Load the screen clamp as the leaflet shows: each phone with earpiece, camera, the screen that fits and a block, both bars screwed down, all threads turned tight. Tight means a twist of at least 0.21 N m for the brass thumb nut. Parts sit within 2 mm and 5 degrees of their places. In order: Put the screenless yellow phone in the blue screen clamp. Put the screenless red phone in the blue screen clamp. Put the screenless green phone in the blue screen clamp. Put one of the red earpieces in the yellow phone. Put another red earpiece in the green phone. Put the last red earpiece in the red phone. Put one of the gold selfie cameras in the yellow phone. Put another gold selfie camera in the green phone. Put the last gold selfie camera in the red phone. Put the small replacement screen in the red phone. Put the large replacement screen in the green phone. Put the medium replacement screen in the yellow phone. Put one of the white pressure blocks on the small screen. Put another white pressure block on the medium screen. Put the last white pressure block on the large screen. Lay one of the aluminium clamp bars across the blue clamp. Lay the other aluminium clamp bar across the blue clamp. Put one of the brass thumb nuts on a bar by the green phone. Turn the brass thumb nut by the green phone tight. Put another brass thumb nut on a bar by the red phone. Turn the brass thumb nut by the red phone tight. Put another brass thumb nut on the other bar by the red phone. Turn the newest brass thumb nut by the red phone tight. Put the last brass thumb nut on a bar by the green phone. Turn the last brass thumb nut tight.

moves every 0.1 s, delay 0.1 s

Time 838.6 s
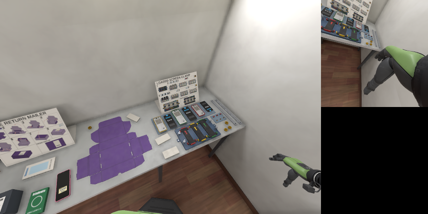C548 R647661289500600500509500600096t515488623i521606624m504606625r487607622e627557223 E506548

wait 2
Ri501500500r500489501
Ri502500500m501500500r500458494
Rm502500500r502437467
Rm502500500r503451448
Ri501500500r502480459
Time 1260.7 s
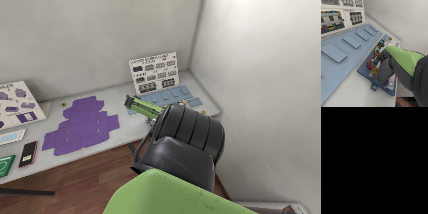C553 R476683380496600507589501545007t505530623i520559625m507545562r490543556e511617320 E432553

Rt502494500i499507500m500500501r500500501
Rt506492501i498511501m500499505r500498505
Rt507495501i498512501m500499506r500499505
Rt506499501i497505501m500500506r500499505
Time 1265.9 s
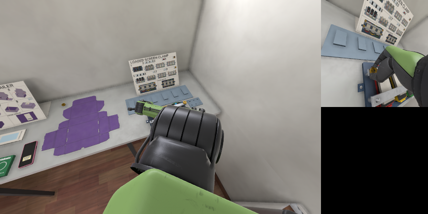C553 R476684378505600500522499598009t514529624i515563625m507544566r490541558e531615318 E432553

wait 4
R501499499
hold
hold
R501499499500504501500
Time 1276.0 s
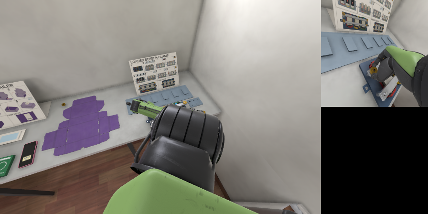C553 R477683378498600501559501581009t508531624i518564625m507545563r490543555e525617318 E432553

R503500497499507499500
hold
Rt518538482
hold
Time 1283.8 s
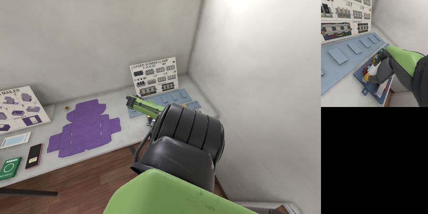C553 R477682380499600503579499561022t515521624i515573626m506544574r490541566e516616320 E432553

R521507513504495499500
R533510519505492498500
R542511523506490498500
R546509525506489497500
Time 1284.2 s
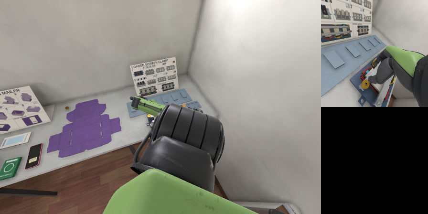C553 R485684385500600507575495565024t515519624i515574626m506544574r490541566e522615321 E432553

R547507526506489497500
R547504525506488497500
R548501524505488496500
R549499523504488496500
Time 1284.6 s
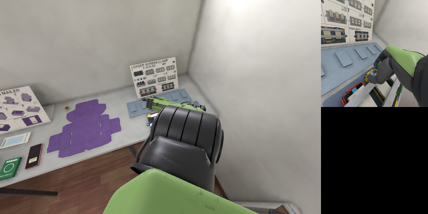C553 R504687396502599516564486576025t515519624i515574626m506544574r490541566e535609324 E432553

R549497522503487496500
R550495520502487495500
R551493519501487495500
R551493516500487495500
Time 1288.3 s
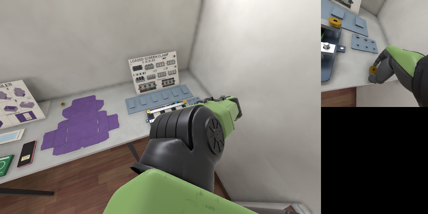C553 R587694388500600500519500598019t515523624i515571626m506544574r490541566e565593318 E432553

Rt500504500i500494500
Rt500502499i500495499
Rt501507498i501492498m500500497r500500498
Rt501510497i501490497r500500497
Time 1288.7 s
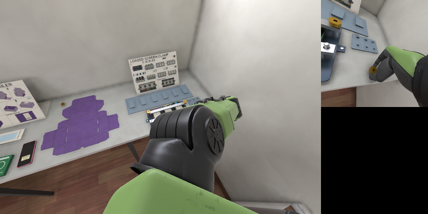C553 R587694388500600500519500598012t515528624i515566626m506544574r490541566e565593318 E432553

Rm500500497r500500497
Rm500500497r500500497
Ri502490497m500500497r500500497
Rm500500497
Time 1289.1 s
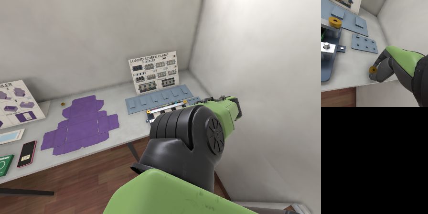C553 R587694388500600500519500598011t515529624i515565625m507544570r490541562e565593318 E432553

Rm500500497r500501497
hold
R500498500t501510498i501491498m500500497r500501497
R500491500e500492500
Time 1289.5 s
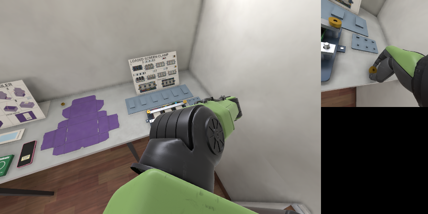C553 R587694388500600500519500598011t515528624i516565625m507544567r490542558e565593318 E432553

R500483500m500500497r500501498e500483500
R500476499e502475501
R499474498e503473501
R500476499t500509498m500501499r500501500e501476500
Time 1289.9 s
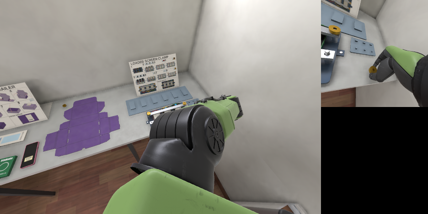C553 R587693388500600500519500598011t515529624i515566625m507544563r490543556e565593318 E432553

R500483499e497485499
hold
hold
hold
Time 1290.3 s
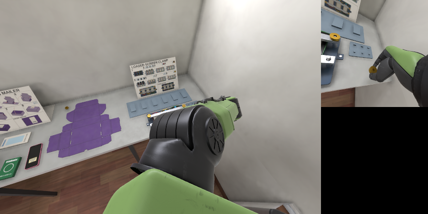C553 R587694388500600500519500598011t515529624i515565625m507545563r490543556e565593318 E432553

hold
hold
R491494509501498499500
R482489518502496498500
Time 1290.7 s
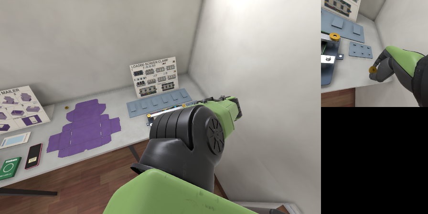C553 R587694388500600500519500598011t515529624i515565625m507545563r490543556e565593318 E432553

R470485525503494496500
R463484527503493496500
R457483526504492496500
R454485521504493496500
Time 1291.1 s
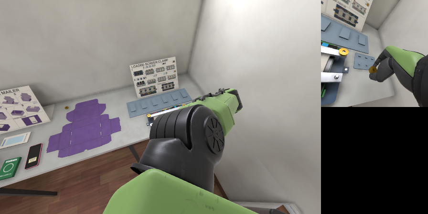C553 R574688398505600504510495599011t515529624i515565625m507545563r490543556e564587323 E432553

R450488514503493496500
R448491507503494497500
R447495499503496498500
R447499493503498500500
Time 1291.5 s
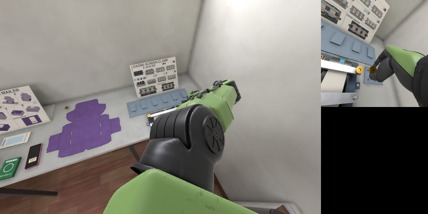C553 R554684403509599510500490600011t515529624i515565625m507545563r490543556e562582329 E432553

R449502486502500501500
R451504480501501501500
R453505476501503502500
R454504474500503502500
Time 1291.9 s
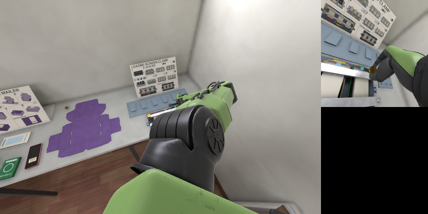C553 R533685397509599512501488599011t515529624i515565625m507545563r490543556e560584329 E432553

R455504471499504503500
R456502469498504503500
R457500468498504503500
R458498468497504503500
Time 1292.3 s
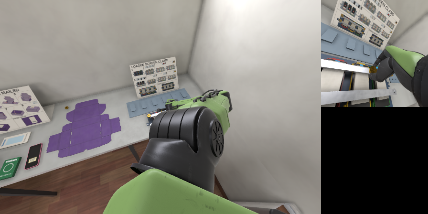C553 R515686385506599511507489599011t515529624i515565625m507545563r490543556e558592326 E432553

R458497468497505503500
R458494467496505503500
R459491467496504502500
R461489468496504502500
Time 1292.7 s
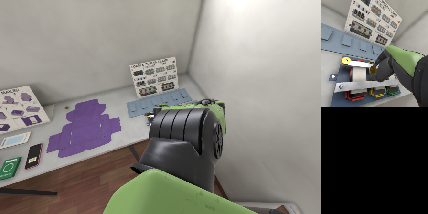C553 R497684372503600506514493599011t515529624i515565625m507545563r490543556e554601320 E432553

R467490473496503502500
R475491479497502502500
R484494486497501501500
R490496491498501501500
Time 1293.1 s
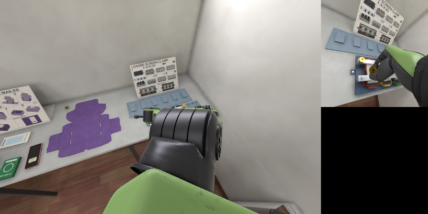C553 R485679362500600501518498598011t515529624i515565625m507545563r490543556e549608316 E432553

R495499495
hold
hold
hold
hold
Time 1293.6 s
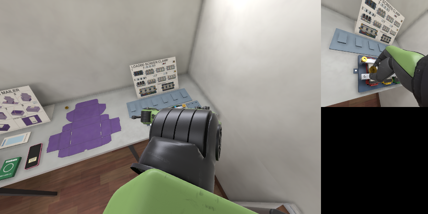C553 R483679360500600500519500598011t515529624i515565625m507545563r490543556e548610315 E432553

R500502500
R500508500e499509500
R500517500e499517500
R499523499e499523499
R499524499e499524499
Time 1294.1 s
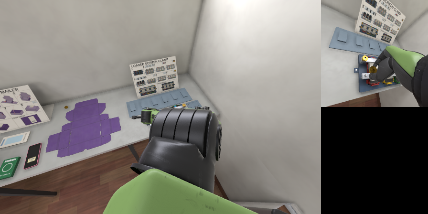C553 R483679361500600500519500598011t515529624i515565625m507545563r490543556e547610315 E432553

R500521499e500523501
R500513500e501516501
Re500507501
R500500500
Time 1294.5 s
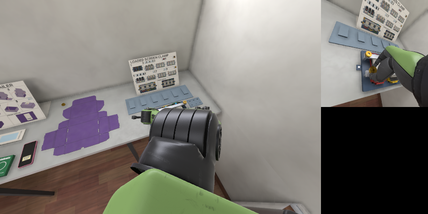C553 R483679360500600500519500598011t515529624i515565625m507545563r490543556e548610315 E432553

hold
hold
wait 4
R500499499
R500500498
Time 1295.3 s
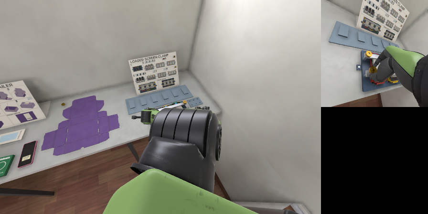C553 R483679360500600500519500598011t515529624i515565625m507545563r490543556e548610315 E432553

R500500498
hold
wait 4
R500501500
R500502500e500504500
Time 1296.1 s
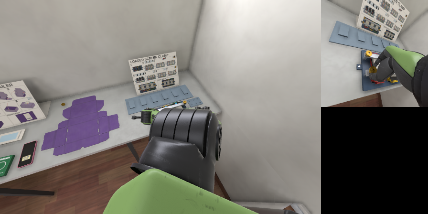C553 R483679360500600500519500598011t515529624i515565625m507545563r490543556e548610314 E432553

R500503500e500505500
R500503499e500505500
R500503499e499504500
hold
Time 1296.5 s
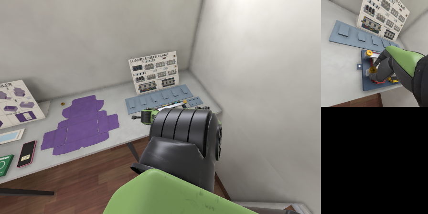C553 R483679360500600500519500598011t515529624i515565625m507545563r490543556e548610314 E432553

R500501500
hold
hold
hold
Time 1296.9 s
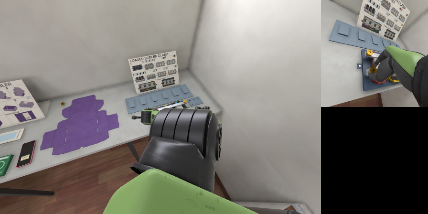C553 R483679360500600500519500598011t515529624i515566625m507545563r490543556e548610315 E432553

Rt500505499i500495499
Rt500499500i500499500
Rt500498500i500501500
Rt500497500i500503500
Rt500497500i500503500
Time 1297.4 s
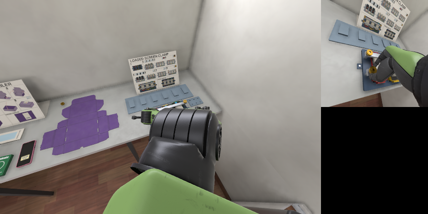C553 R483679360500600500519500598014t515527624i515567626m507545563r490543556e548610314 E432553

hold
Rm500499504r500498504
Rm500499506r500497506
Rm500500506r500497507
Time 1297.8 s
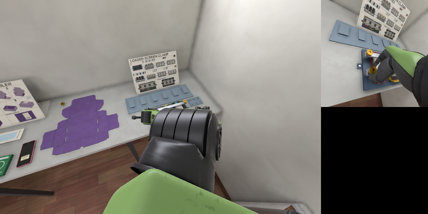C553 R483679360500600500519500598017t515525624i515570626m507544564r490543557e548610315 E432553

Rm500500506r500499505
Rm499500505r500500504
Rm499499504
Rm500500502
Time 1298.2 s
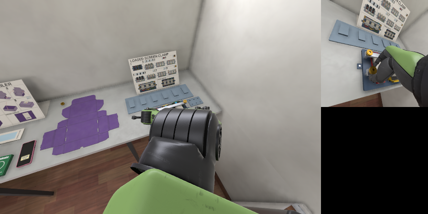C553 R483679360500600500519500598017t515524624i515570626m506544572r490540565e548610315 E432553

hold
hold
R508502498i500499499m500500501
R516504497501500499500
R515503504
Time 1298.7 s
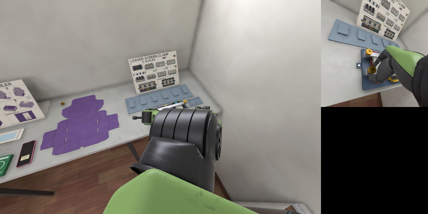C553 R485680359500600500519500598017t515524624i515569625m507543574r490540566e549610315 E432553

R505501513502500499500
R487500515
R472500512499501500500
R469499504498500501500t504502500
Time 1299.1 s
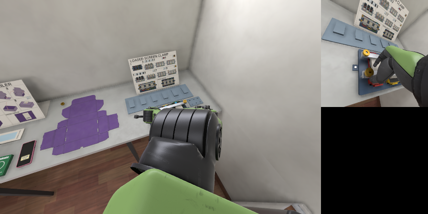C553 R485680364502600501519498598020t507521624i515569625m507543574r490540566e548609316 E432553

R474499497498500502500t512507500
R486500488497500502500t510510499
R496500479497500502500t502503500
R510499478t499500500
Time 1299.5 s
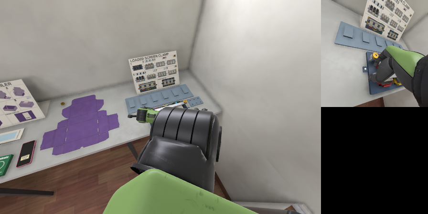C553 R477680360499600498519503598016t517525624i515569625m507543574r490540566e542614313 E432553

R521499483500500500500
R526500492501500499500
R531502498502501497500
R528502506503502498500i497488499
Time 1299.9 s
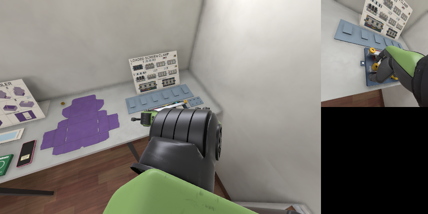C553 R485680356499600498518502598022t516525624i516580626m506543574r490540566e550611312 E432553

R515500516504501499500i499489499
R500500519i500497500
R487500518i500501500
R476500512
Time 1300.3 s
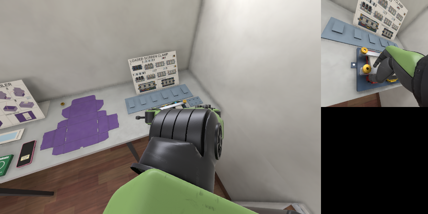C553 R488680362500600502519498598016t515525624i515568625m506543574r490540566e551607316 E432553

R469499507498500500500i500501500
R470499498498500502500
R479499491497500502500t511510500
R493500483497500502500t504505500
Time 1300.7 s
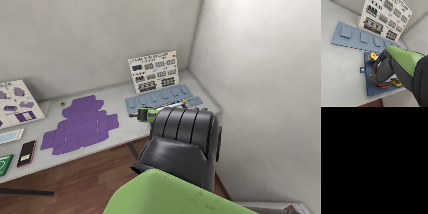C553 R478680363500600499519501598019t514523624i515569625m506543574r490540566e542613315 E432553

R504499480t500501500
R519500482t498499500
R528500487501500499500
R531502496501501497500
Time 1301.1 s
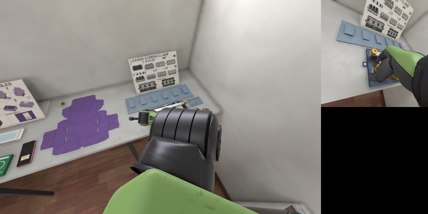C553 R480679356497600497518503598019t516525624i517574626m506543574r490540566e546613312 E432553

R529502501502501497500i498490499
R517499511503501499500i500487499
R505499520504501499500i500496499
R489501521i499500500
